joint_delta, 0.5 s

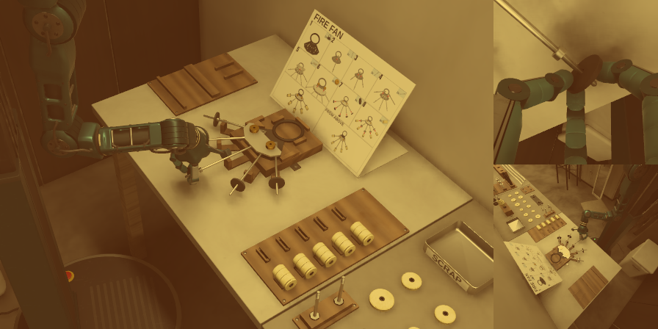R joints 19 -14 115 41 -82 134, 327 21 51, -8 23 -97, -84 -54 -6, 15, tips 0 -12 153, 24 14 152, -7 4 152. Torso joints 739. Base. Camera 130 -1200 1324, 20 67 -71, 96 -27 1

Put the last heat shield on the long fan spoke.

R466536470489510530485t500508496i499500500m506496497 B500500500
